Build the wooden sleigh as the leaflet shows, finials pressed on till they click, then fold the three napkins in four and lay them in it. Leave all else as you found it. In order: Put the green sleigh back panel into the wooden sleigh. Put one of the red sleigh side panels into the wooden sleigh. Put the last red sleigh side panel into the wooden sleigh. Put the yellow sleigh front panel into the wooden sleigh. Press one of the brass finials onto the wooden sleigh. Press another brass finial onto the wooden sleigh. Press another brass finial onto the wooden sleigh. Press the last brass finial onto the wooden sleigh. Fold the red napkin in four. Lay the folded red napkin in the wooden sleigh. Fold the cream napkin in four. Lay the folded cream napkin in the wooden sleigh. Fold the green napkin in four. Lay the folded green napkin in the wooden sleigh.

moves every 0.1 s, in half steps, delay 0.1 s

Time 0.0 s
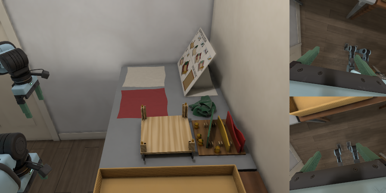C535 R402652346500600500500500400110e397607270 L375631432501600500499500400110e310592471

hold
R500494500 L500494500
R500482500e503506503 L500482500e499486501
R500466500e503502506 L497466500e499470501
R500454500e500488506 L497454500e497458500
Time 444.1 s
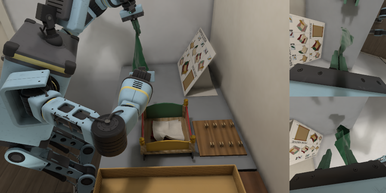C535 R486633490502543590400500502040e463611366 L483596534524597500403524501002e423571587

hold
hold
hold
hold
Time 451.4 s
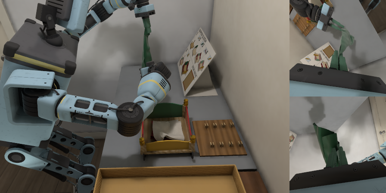C535 R486640517462537585409500459009e474627400 L496596533516597481440525576002e431577582

R500500500500500500495
hold
hold
hold
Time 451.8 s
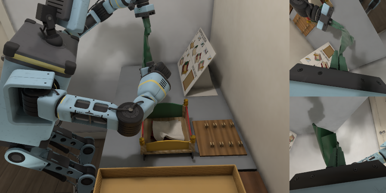C535 R486640517462537585409500460002e474627400 L496596533516597481439525576002e431577582

hold
hold
hold
hold
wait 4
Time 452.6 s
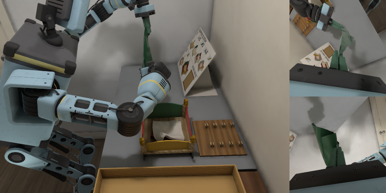C535 R486640517462537585409500459002e474627400 L496596533516597481439525576002e431577582

hold
hold
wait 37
R499496496496502499500 L499500501500498500500
R497492494494504497500 L496502501500494500500
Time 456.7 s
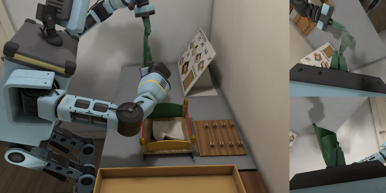C535 R486640517463538585409500460002e474626400 L496596533516597481439525576002e430577583

R496486490490506496500 L490502502501490501500
R494484486486506495500 L489502503501488501500
R494478483483508495500e505444480 L487502504501488501500
R494480483483510495500e504440482 L485504504501486501500
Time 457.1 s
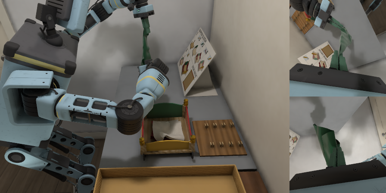C535 R485637514468546583407500464002e475618396 L494597534516597483434524571002e429577584

R494478483483510495500 L485504504501486501500
R493478482482508493500 L486502503500486500500
R493480482482508493500 L486504503500486500500
R493478485482508493500 L486504503501484501500
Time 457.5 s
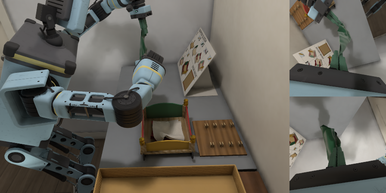C535 R483632510476558578405500470002e475606393 L491597535518597485426523564002e427577587

R494478483482510493500 L486504503501484501500
R493478482483510495500 L486504503501486501500e489494509
R493478482483508495500 L486506503501486501500e490494507
R493478482482508493500 L486506503503484503500e492496506
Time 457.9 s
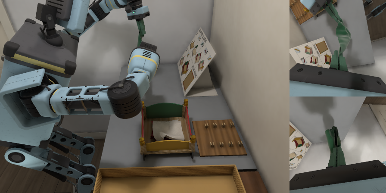C535 R482628507484568571403501477002e474595392 L488598535519597488420522555002e425576588

R493480482482508493500 L485506504503484503500e492496506
R491480480480508495500 L485506504501486501500
R491480480482508496500 L485508504501486501500
R490480482483508495500 L486510503503486503500
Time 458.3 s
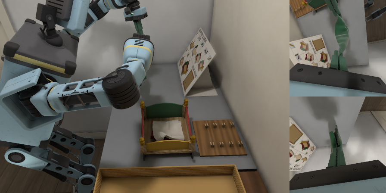C535 R480624502491578562402502483002e472586392 L485600536519598491414521546002e423576590

R491484480482508496500 L486512503503486503500
R490484479480508495500 L484512502504486501500
R488484480480506495500 L485512504504486501500
R488486480482506496500 L485512504504484501500
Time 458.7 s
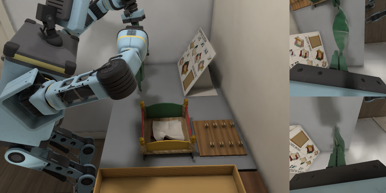C535 R478620498498586551401504488002e470578394 L482602537518598496409518538002e422576591

R488488480480508497500 L483514503503484503500
R487488479480506497500 L484514502503486503500
R487488479480506497500 L483514503506488503500
R487488479480506497500 L483516503506486503500
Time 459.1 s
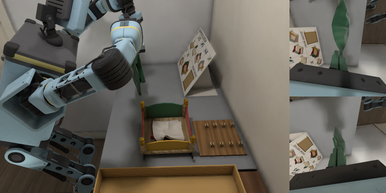C535 R476618494502592540400505492002e468573396 L479605537517599500406516529002e421576592

R486488478479506496500e485464513 L483516503506486503500
R486488478479506496500 L483516503504486501500
R487488479480506497500e492482514 L483514503504486501500
R487490479480506497500e500498514 L485516504506486503500
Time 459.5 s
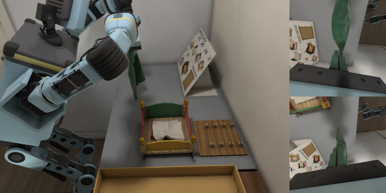C535 R473615489506597523400507496002e465565399 L475609538515599506403514518002e420576593

R487488479480506497500e499494516 L486516503506486503500
R487488479480506497500e496488516 L484516502506486503500
R487488479482506496500e497492514 L483514503504486501500
R488488480483506497500e499496516 L484514502503488503500
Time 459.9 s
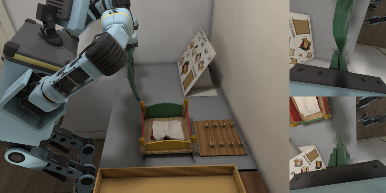C535 R470612484509599509400509500002e464564402 L471612538513599511401512509002e420576593

R490490485486504497500e497494511 L489512500503490503500
R493494490490502499500 L493508502503494503500
hold
hold
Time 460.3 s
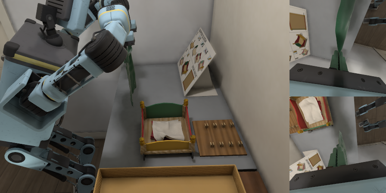C535 R468611481510599500401510501002e464563404 L469614539510598514401510503002e420576593

hold
R501500499
hold
R500500500
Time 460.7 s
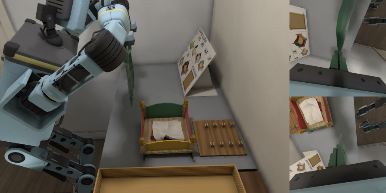C535 R468610481510599500401510501002e464563404 L469614539510598514401510503002e420576593

hold
hold
hold
hold
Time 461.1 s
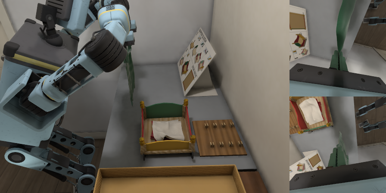C535 R468611481510599500401510501002e464563404 L469614539510599514401510503002e420576593

hold
hold
hold
hold
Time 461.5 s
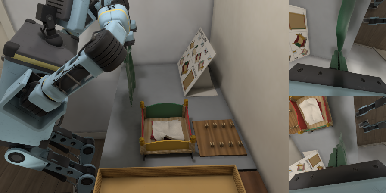C535 R468611481510599500401510501002e464563404 L469614539510599514401510503002e420576593

hold
hold
hold
hold
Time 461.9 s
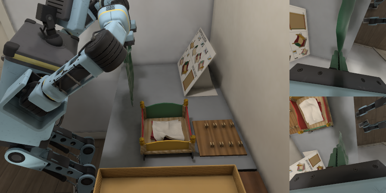C535 R468611481510599500401510501002e464563404 L469614539510599514401510503002e420576593

hold
hold
hold
hold
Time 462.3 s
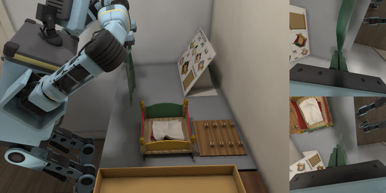C535 R468611481510599500401510501002e464563404 L469614539510598514401510503002e420576593

hold
hold
hold
hold
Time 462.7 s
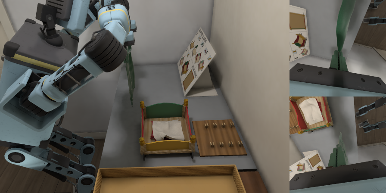C535 R468611481510599500401510501002e464563404 L469614539510598514401510503002e420576593

hold
hold
hold
hold
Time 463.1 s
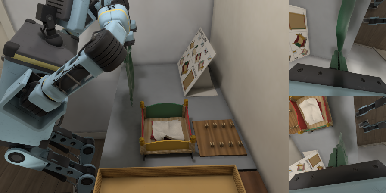C535 R468611481510599500401510501002e464563404 L469614539510599514401510503002e420576593

hold
hold
hold
hold
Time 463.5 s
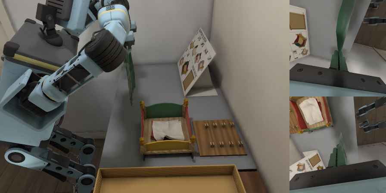C535 R468611481510599500401510501002e464563404 L469614539510598514401510503002e420576593

hold
R503506500 L503506500
R504514499500502500500 L506514500
R508524497 L510524501e501504501
R513530498 L514530503500498497500
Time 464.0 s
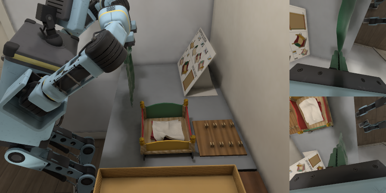C535 R469612481510599500401510502002e465564404 L470616539510599514401510503002e421577593

R516536498 L517532503
R518536498 L521532501
R524534498 L525532500
R527532498 L527530501
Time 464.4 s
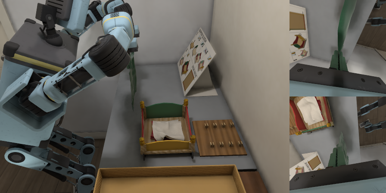C535 R472620481510599500401510502002e467568403 L474623539511598514401511502002e423580593

R528528497 L530528501
R530526498 L531524500
R531526500 L531524500
R531526500 L531524500
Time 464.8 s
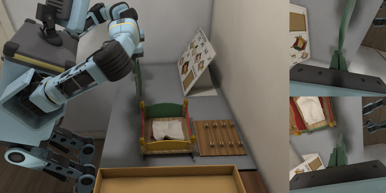C535 R479626481510599500401510502002e469572403 L480629539511598514401511502002e426583591

R533524498500500497500 L533524498499500499500
R534522500 L533522498
R534524500e504510504 L534520500e513504487
R534524500 L534522500500500497500
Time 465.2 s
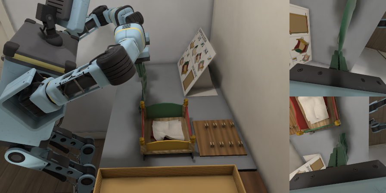C535 R486631480511599500401511502002e470576404 L487634539511598514401511502002e430586588

R533522498 L534522500
R533522498 L534522500
R534524500500500497500 L534522500
R534524500 L531524500
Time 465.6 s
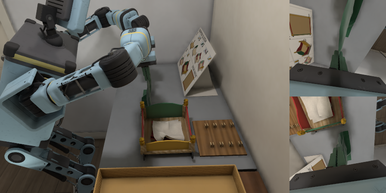C535 R493636480511599500401511502002e472579404 L495639539512598514401512503002e433588585

R534524500 L531524500500500497500
R533524498 L531524500
R531524500500500497500 L531524500
R531526500 L533524498500500497500
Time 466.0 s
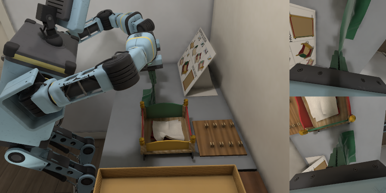C535 R500641480512599500401512502002e473583406 L501644539513598514401513503002e436591581

R531526500 L531526500
R531526500500500497500 L531526500
R531528500 L531524500500502497500
R533526498 L531526500e514508483
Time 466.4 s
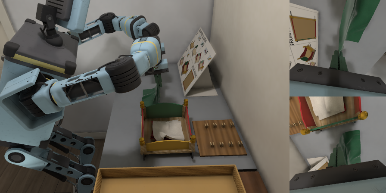C535 R507647480514599500401514502002e474587407 L508649539514598513401514503002e439595578

R533526498500500497500 L531526500500500497500
R530526498 L531524500
R528528500500500497500 L530526498500500497500
R531528500 L531526500
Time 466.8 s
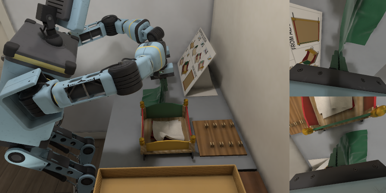C535 R513653480515599500401515502002e475590409 L515655539516598513401515503002e442598573

R531528500500500497500 L531526500500500497500
R531528500 L531528500501500496500
R530528498500500497500 L530526498501500496500
R531526500501500496500 L530526498499500496500
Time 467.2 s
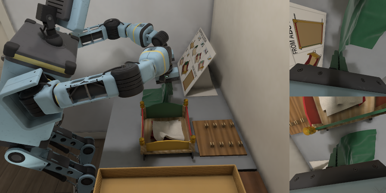C535 R520659480517599499401517502002e476595412 L521661539518597514402517504002e445602568

R530528498501500496500 L531526500499500496500
R530528498499500496500 L531526500
R528526500499500496500 L528526500500500497500
R527524501 L527524498501500496500
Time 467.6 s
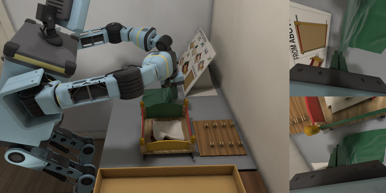C535 R527665479519598499402519502002e477599415 L528666539519597513402519503002e448606563

R520518500 L521520501
R514514500500500497500 L514512500500500497500
R508506500 L507504501
L503502500
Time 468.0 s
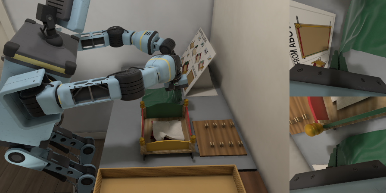C535 R531668480521598499402521502002e477601417 L532670539521597513402521504002e449608559

hold
hold
hold
hold
R496500499 L494500500
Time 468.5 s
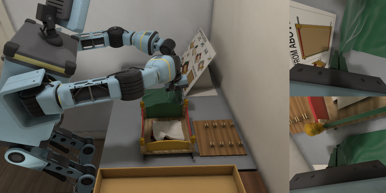C535 R531668480521598499402521502002e477601417 L532670539522597513402521504002e449609559

R489498500e497486492 L490498499
R482498502500500497500 L483498500500502497500
R477498500 L477498500
R472500500500502497500 L475500500497500497500e488490536
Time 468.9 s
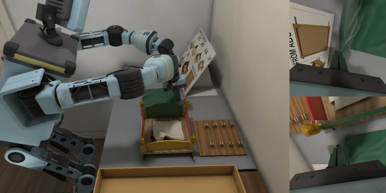C535 R527668480522597499403522501002e477599415 L529670539523596513403523505002e447608564

R472496500501500496500 L473498499497500497500e485484536
R470496502501500496500 L472498500499500496500e486488534
R472498500500500497500 L473498499
R470500502500500497500 L473500499500502497500
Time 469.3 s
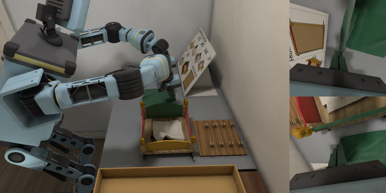C535 R521668480525597500403525502002e476596411 L523670538526596512403525504002e444605571

R470500502500500497500 L472498500499502496500
R472500500499500496500 L472500500
R470500499500500494500 L473500502499500496500
R470502502500500494500 L475502500499500496500
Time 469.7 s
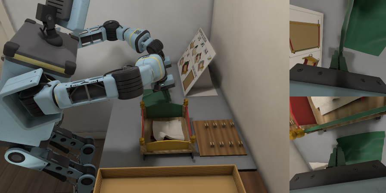C535 R514668480529596500404529502002e476594409 L517669539529595511404528505002e440604578

R470504502500500494500 L473502499499500496500
R470504502500500494500 L473504499497500494500
R472504500500500494500 L473504502497500494500
R472504500500500494500 L473506499497502494500
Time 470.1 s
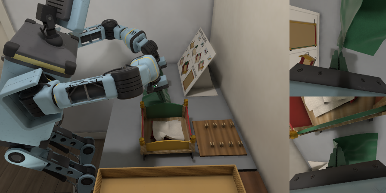C535 R508668480533594500406533502002e476593408 L511670539533594510405532505002e437604583

R472506500500500494500 L473506499499502496500
R472506500 L475506500499500496500
R473508502499500496500 L475506500497500494500e485494519
R473510502500500494500 L475508500497500494500e483498520
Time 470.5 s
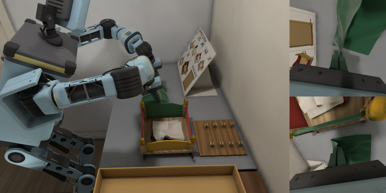C535 R502670480536593499407536502002e476593408 L506671538536593508407536505002e433604588

R472510500500500494500 L475508500497500494500e483504520
R473512499500500494500 L475512500497500494500
R475514500500500494500 L476512499497502494500
R475516500500500494500 L477514500497502494500
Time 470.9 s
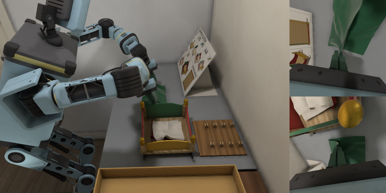C535 R496672480540592500408540502002e476593409 L500673538540591506409540505002e430606592

R476516502500500494500e500500514 L477514500497500494500
R476516502500500494500 L477514500497500494500
R477516500500500494500 L479514499497500494500
R476518499500500494500 L479516499500500494500
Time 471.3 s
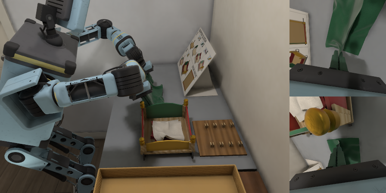C535 R491676480544590500410544502002e476594411 L496676538544590504410544504002e426608596

R477518500500500494500 L479516499500500494500
R477520500499500496500 L480518500497500494500
R479520502499500496500 L480518500497500494500
R479520502500500494500 L482518499499500496500
